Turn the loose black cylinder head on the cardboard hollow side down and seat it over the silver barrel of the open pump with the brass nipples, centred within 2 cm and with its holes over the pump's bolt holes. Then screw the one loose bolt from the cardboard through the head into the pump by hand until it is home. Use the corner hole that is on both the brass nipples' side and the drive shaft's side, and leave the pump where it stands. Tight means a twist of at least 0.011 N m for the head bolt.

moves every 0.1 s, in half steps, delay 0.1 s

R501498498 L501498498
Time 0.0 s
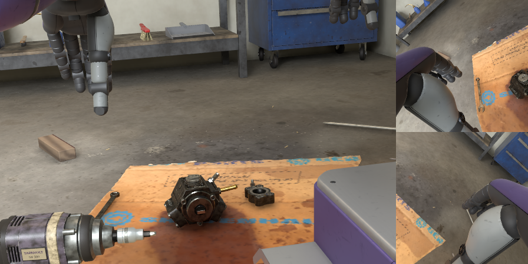C518 R599536592500600500484500599168t526482716i537682718m507683719r478684713l451681680e703509503 L445559514500600500516500401168t526518716i537318718m507317719r478316713l451319680e420514366

Li499500500m500503500
Li496500500m500534497r500518502l500504502
Li493500499m501576474r501572488l503539511
Li492500499m503591433r503601448l510593492
Li494499499m503561428r504580408l512602442
Lm503523452r504534429l508559422
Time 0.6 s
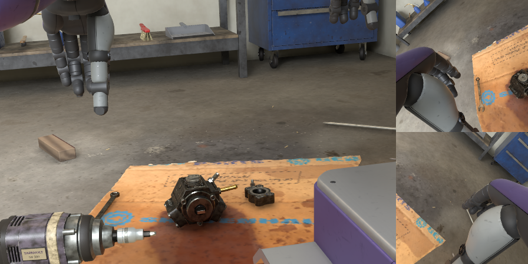C518 R599536592500600500484500599168t526482716i537682718m507683719r478684713l451681680e703509503 L445559514500600499516499401127t526519716i528318717m509413667r480415674l458399681e420514366

Li499500500r501505469l501513444
Lm500501490l501499481
Lm500500493r500500496
L502498501t500496501i500511502m500500495r500499493l501498495
L511498506503494499500t500488501i500519502
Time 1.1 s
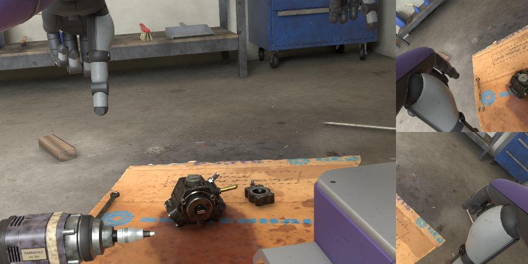C518 R599536592500600500484500599168t526482716i537682718m507683719r478684713l451681680e703509503 L445559514500600500516500401121t526519716i526318717m511424631r483431620l463433609e420514366

L523496512505488497500t500488501i500516501
L544496519509480497500t500487500i500512500l500500499
L562492529513472494500t500488500i500512500
L567492533513470494500t500487500i500513500
L569494533513470494500t500487500i500512500
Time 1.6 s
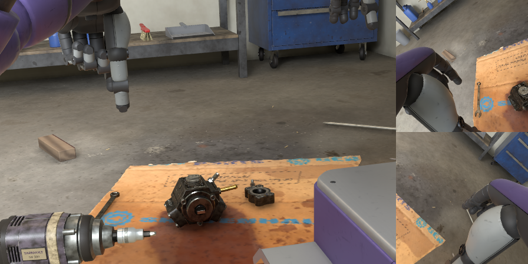C518 R599536592500600500484500599168t526482716i537682718m507683719r478684713l451681680e703509503 L456558520504600508534506406086t527497718i527346719m511424630r483430616l462432605e436528371

L569496533513470494500t500488500i500512500
L570504531513470494500t500489500i500511500
L566522530513470494500t500489500i500505500
L560540528513470494500t500490500i500503500
L556556527515470494500t500495500i500508500m500500498r500500498l501500498e611538503
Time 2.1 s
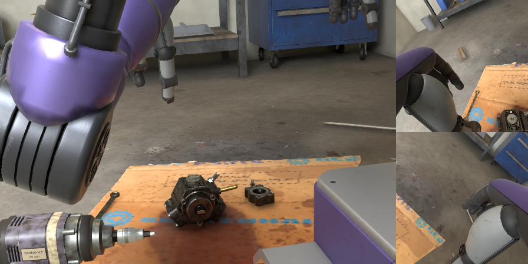C518 R599536592500600500485500599168t526482716i537682718m507683719r478684713l451681680e703509503 L474561530506597521562513422059t527478718i527361719m511424630r483430616l462432605e466543378

L557562525515470494500t500499500i500501500m500500501r500499500l501500500e611530497
L558564523515468492500t500495500i500505500m500500499r500500499l501500499e587520504
L558562523515468492500t500498500i500497500m500500501r500500501l500500501e539508517
L554564522513470494500e510504528
L551562523513472494500e506502540
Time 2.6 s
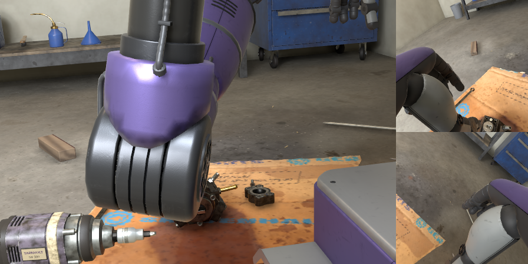C518 R599536592500600500485500599168t526482716i537682718m507683719r478684713l451681680e703509503 L488578538504593536583517448051t527472718i527365719m511424630r483430615l463432604e484548379

L553562524513472492500e499500552
L555562525511472491500e494498568
L555562525509472490500e494496580
L553562526510470489500e508496585
L553562526510470489500e546500572
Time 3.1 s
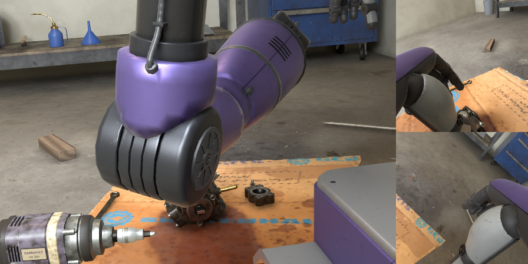C518 R599536592500600500485500599168t526482716i537682718m507683719r478684713l451681680e703509503 L504597547495586550597517482053t527473718i527363719m511424630r483430616l462432605e486548395

L554564526508472488500e582504557
L557562525508472488500e598502554
L559564526509472490500e603494557
L561566526509472490500e587484573
L561566526510470489500e558476597
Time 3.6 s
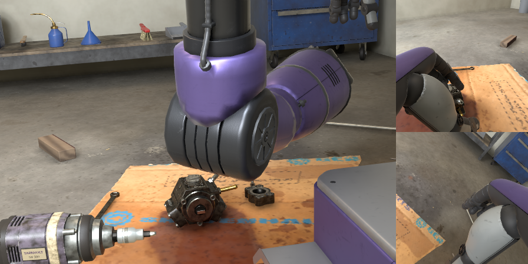C518 R599536592500600500485500599168t526482716i537682718m507683719r478684713l451681680e703509503 L518613554486581557599510509053t527473718i527363719m511424630r483430616l462431605e511547411

L557566525508472490500e543468611
L553562524506474489500e543460611
L542546520504482489500e537460592
L527528513499490489500e525468565
L513514504495496490500e507482536
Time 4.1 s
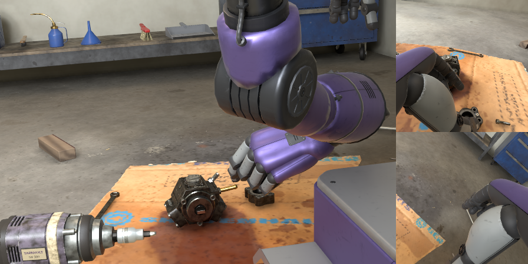C518 R599536592500600500485500599168t526482716i537682718m507683719r478684713l451681680e703509503 L531629561473574562593503536053t527473718i527363719m511424630r483430616l462432605e523537436

hold
L501500498
hold
L500500500
L499514504499500497500e504490520
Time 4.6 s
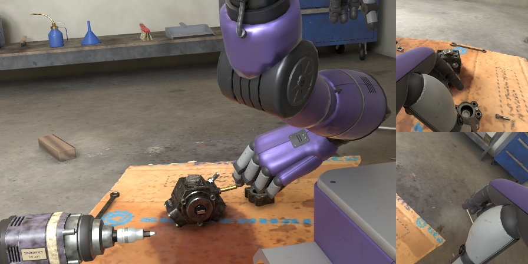C518 R599536592500600500484500599168t526482716i537682718m507683719r478684713l451681680e703509503 L532631561476576560593501536053t527473718i527363719m511424630r483430616l462432605e522537437

L499532510499502497500e505482537
L498544512497502497500e511476544
L499546510e531476533
L501536504497502495500e539484515
L503522499t500498500i500502500e535490503
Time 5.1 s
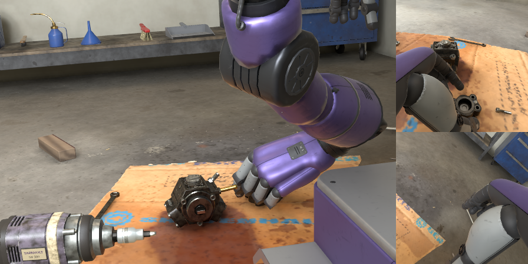C518 R599536592500600500485500599168t526482716i537682718m507683719r478684713l451681680e703509503 L532642564477577560593500536053t527473718i527363719m511424630r483430616l462432605e527533444

L501508496t500495500i500505500e523494501
Le513494506
Lt499496500i499505500
Lt500496500i500505500
Lt500496500i500505500
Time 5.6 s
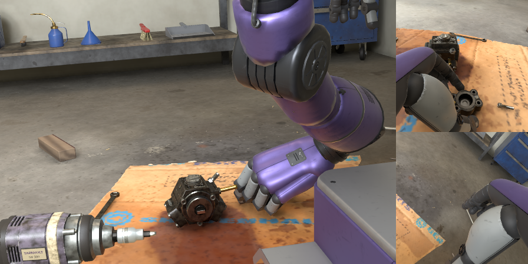C518 R599537592500600500484500599168t526481716i537682718m507683719r478684713l451681680e703508503 L532644564478578559594499535045t527468718i526369719m511424630r483430616l462432605e528533443

Lt500496500i500505500
Lt500495500i500505500
R498496499 Lt499494500i499505500
Lt499493500i499505500
Lt500493500i500506500
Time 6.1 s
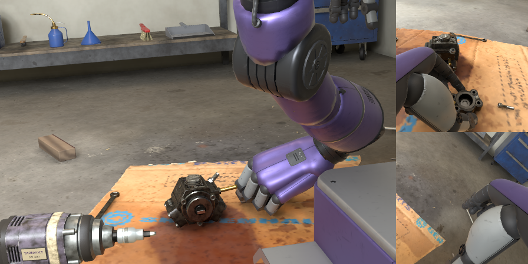C518 R599536592500600500484500599168t526481716i537682718m507683719r478684713l451681680e702508503 L532643564479578559594499535034t526460718i526375720m511424630r483430616l462432605e529533443

Lt500494499i500505499l501500499
Lt501483497i501516497m500500496r500499496l501500496
Lt502473493i503526493m500501494r500500495l501499495
Lt503468492i504531492m500501494r500500495l501499496
Lt503467492i504531492m500500494r500500495l501499496
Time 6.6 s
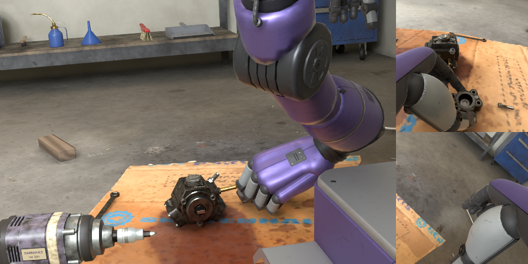C518 R599536592500600500484500599168t526481716i537682718m507683719r478684713l451681680e702508503 L532644564479578559594499535030t526458718i527377719m511425624r483430611l463431600e529533443

Lm500500494r500499495l501499496
Lm500500495r500499495l501499496
Lm500500495r499499495l500499496
Lm500500495r499499495l500499496
L500494500m500499495r499499495l500499496
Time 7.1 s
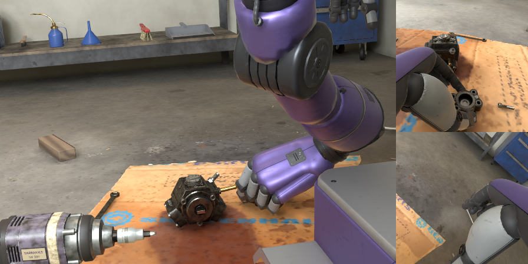C518 R599536592500600500484500599168t526481716i537682718m507683719r478684713l451681680e702508503 L532644564479578559594499535030t527458718i527377719m511424615r483429603l462429593e529533444

L500480500e486502504
L500466500497502501500m500498497r500498497l500499498e471504505
L501452503494508506500e465502511
L505444504490514511500m500498498r500497499l500499499e466494520
L508460503483520513500e474482535
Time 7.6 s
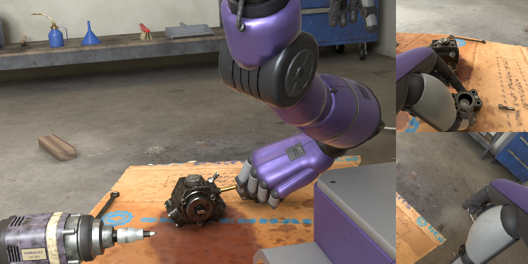C518 R598536593500600500485500599168t526481716i537682718m507683719r478684713l451681680e703509503 L533636564479580556595504530032t526457718i526377719m511422610r483426598l461427589e520534444

L504480499478524516500e477478543
L506482502477524518500e480474546
L508482503475524517500e484472549
L508484501476524515500e484470549
L506482502476524515500e486468548
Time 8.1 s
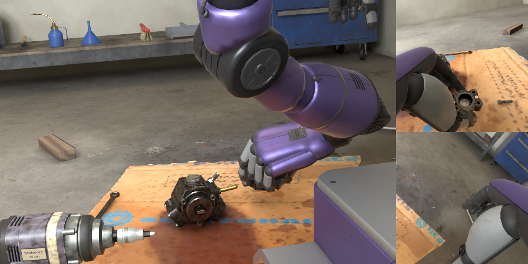C518 R599537592500600500485500599168t526481716i537682718m507683719r478684713l451681680e703509503 L534633563476586545597523507032t526457718i526377719m511421609r483425598l461427589e511528455

L508482503474524515500e492472542
L508484501472524514500e499480529
L508484501474524515500e504486520
L508484501476524515500e505488516
L510484501478524516500e508488515
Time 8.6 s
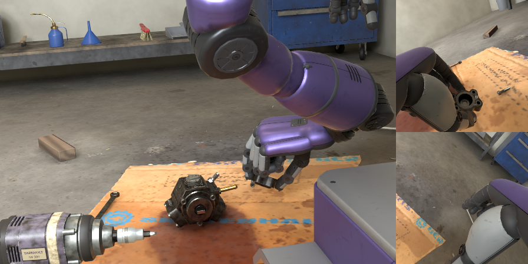C518 R599536592500600500484500599168t526481716i537682718m507683719r478684713l451681680e703508503 L536630562470591528589537475032t526457718i526377719m511421609r483425598l461427589e508523462

L509486499478524516500e506490513
L511486499479522514500e508496507
L509488499479522514500e509498505
L509494497478524516500
L509498497478524516500
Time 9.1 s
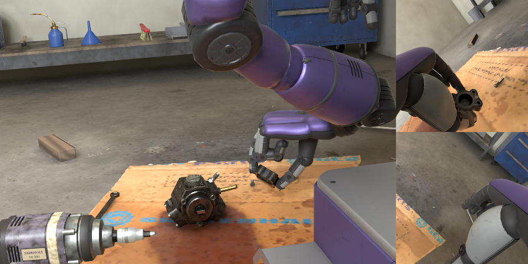C518 R599536592500600500484500599168t526481716i537682718m507683719r478684713l451681680e703508503 L538629561461591516576541449032t526457718i526377719m511421609r483425598l461427589e507521465

L511500497479524514500
L511502499479524514500
L509502499479524514500
L509504497479524514500
L512504496479524514500e515506492
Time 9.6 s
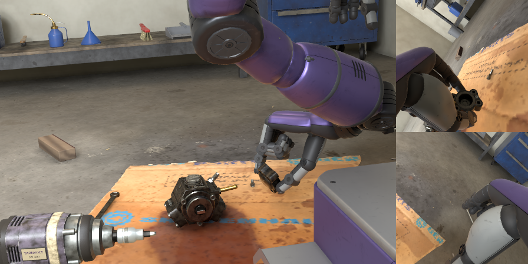C518 R599536592500600500484500599168t526481716i537682718m507683719r478684713l451681680e703508503 L540630560448585505552536423032t527458718i526377719m511421609r483425598l461427589e509519467

L514504496479524514500e516508490
L512504496479524512500
L509506497481524513500e511508491
L509506497480524515500e513512485
L510506495479524514500
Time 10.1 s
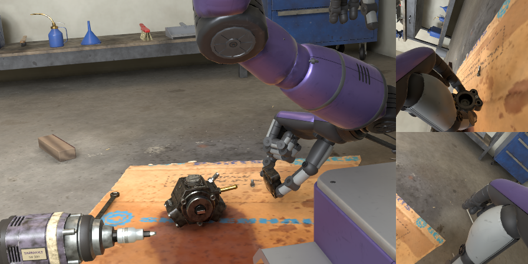C518 R599536592500600500484500599168t526481716i537682718m507683719r478684713l451681680e703509503 L542633559437578500530524408032t527457718i527377719m511421609r483425598l461427589e512520466

L510504495480524515500
L509504497481524513500e509506490
L510506495479524512500e509510484
L508506494481522513500e509506492
L508502494487518508500e507502498
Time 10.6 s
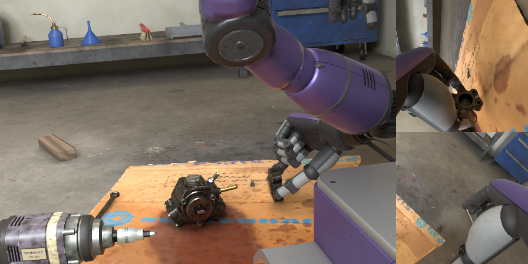C518 R599536592500600500484500599168t526481716i537682718m507683719r478684713l451681680e703509503 L544635558424565500503504400032t527457718i527377719m511421609r483425598l461427589e514520465

L506500496493510502500e503502497
L500496500498504499500
hold
Lt501468491r499499499
hold
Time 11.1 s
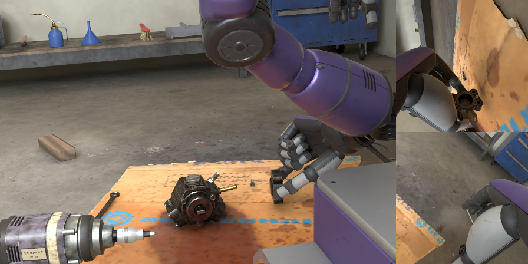C518 R599537592500600500484500599168t526481716i537682718m507683719r478684713l451681680e703509503 L544635557423564501498500400032t527457718i527377719m511421609r483425598l461427589e513521465

hold
hold
L501494498
L501492498
hold
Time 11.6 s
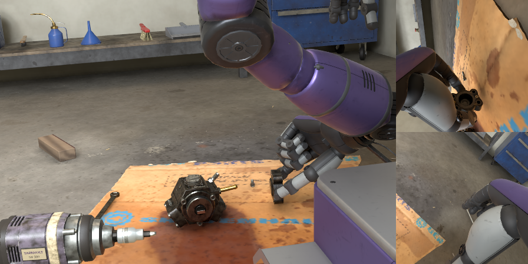C518 R599536592500600500484500599168t526481716i537682718m507683719r478684713l451681680e703509503 L544635557424565501498500400032t527457718i527377719m511421609r482425598l461427589e513521465

hold
hold
hold
L500498500499500502500
L500502500
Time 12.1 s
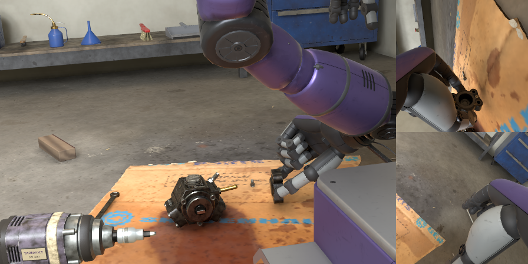C518 R599536592500600500484500599168t526481716i537682718m507683719r478684713l451681680e703508503 L544635557424564501499500400032t527457718i527377719m511421609r482425598l461427589e513521465

L503504499
L503502499500502500500
L501502498
L498502499
L501504498
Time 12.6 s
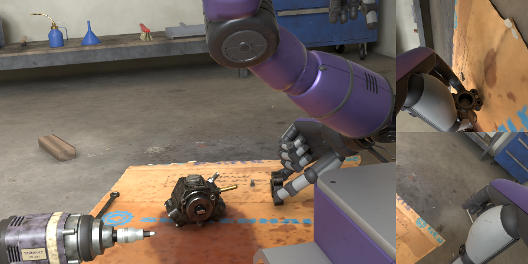C518 R599536592500600500484500599168t526481716i537682718m507683719r478684713l451681680e702509503 L544637557423564501498499400032t527457718i527377719m511421609r482425598l461427589e515521464

L501504498
L501502498t500468492
hold
L500500500
hold
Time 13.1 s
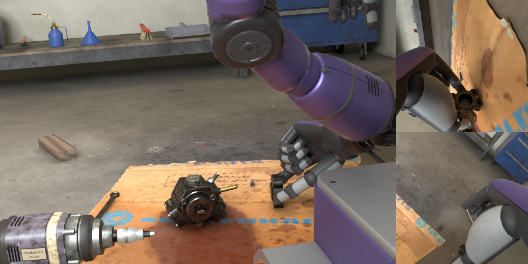C518 R599537592500600500484500599168t526481716i537682718m507683719r478684713l451681680e702509503 L544639557423564501498500400032t526457718i526377719m511421609r482425598l461427589e517521464

hold
hold
hold
hold
hold
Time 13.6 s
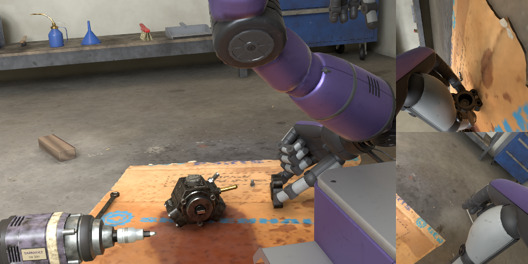C518 R599536592500600500484500599168t526481716i537682718m507683719r478684713l451681680e702509503 L544639557423564501498500400032t526457718i526377719m511421609r482425598l461427589e518521463

L500500500t502471493i504528493
Lt501487498i502513498
Lt500501500i500499500l500500501
Lt500501500i500498500l500500501
Lt500502500i500497500l501500500
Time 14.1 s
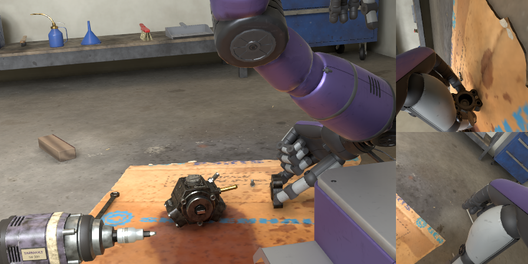C518 R599536592500600500484500599168t526481716i537682718m507683719r478684713l451681680e702509503 L545639557423564501498500400035t525459718i526375720m511421609r482425598l460427590e518521463

Lt500503500i500497500l501500500
Lt501511500i500491500m500502507r500501503l501501503
Lt501512500i500491500m500501510r500501507l502505506
Li500495500m500501510r500502506l501502505
Lt500503500m500500510r500503510l501502508
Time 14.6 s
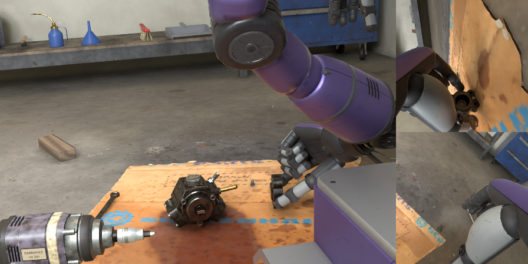C518 R599537593500600499485501599168t526481716i537682718m507683719r478684713l451681680e702509503 L544640557423564501498500400052t526472718i526365720m511423619r482426604l462430595e517521464

Lm500501509r501501507l501501507
Lm500501507r500499505l502501507
Lr500500504l501500503
L498494499501500492500l501500502
L494494498499500483500r500501502
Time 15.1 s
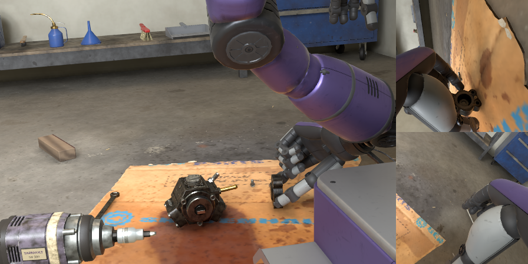C518 R599536592500600500484500599168t526481716i537682718m507683719r478684713l451681680e703508503 L545639557425566502498500400052t526472718i526365720m511424629r483428614l463431603e514521464

L487494500498500474500r500502502
L489492501499498466500e408500499
L487492502499498464500m500500501r500501501e406498496
L487492500499498464500e413498488
L487494500497498463500
